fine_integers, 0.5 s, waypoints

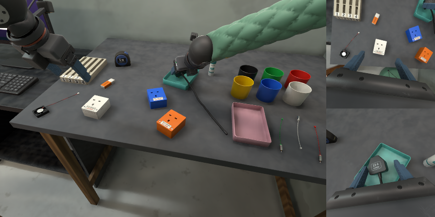R 814 17 44, 64 28 -72, 40 -92 0, 74. L 526 311 179, 40 -9 -91, -21 -98 1, 88. Camera 142 13 432, 73 9 -67, 13 -99 0
81383,1748,4357,-27134,-5697,-11046,7385,52603,31139,17861,30051,-3231,6488,8774

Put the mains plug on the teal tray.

78724,508,10256,-27143,-5704,-11032,7385,52568,31077,17895,30052,-3231,6491,8774
